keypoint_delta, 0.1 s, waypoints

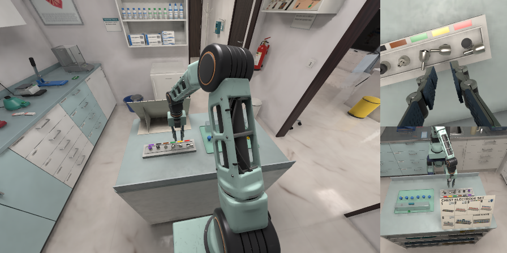R -71 583 530, 0 100 0, 99 0 15, 26. Base. Camera 1572, 0 68 73, 100 0 0

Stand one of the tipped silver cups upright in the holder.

R490506497532503500508497507 B500500500
